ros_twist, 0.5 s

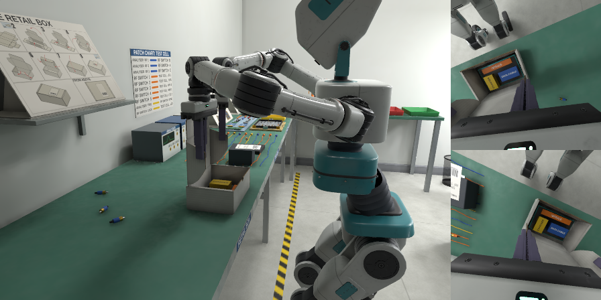R 473 -4 190, 1 0 -100, -26 96 0, 2. L 468 239 189, 0 0 -100, 21 98 0, 2. Base. Camera 134 1122 461, 27 -93 -26, -96 -28 -1

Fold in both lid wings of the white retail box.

right_twist: {linear: {x: 0.001, y: 0.001, z: 0.000}, angular: {x: -0.01, y: 0.01, z: 0.00}}
right_gripper: {position: 0.040}
left_twist: {linear: {x: 0.001, y: 0.000, z: 0.000}, angular: {x: 0.00, y: 0.00, z: -0.01}}
left_gripper: {position: 0.042}
cmd_vel: {linear: {x: 0.000, y: 0.000}, angular: {z: 0.000}}
